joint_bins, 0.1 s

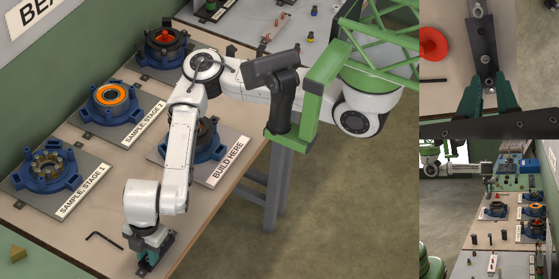R joints -4 87 -104 110 82 -78 23, 653 394 26, 0 0 -100, -100 -4 0, 24. Torso joints 405. Base. Camera 91 1066 1364, 35 -59 -73, -86 -51 0

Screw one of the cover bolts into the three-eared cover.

128 128 128 128 128 128 128 64 128 128 128 128
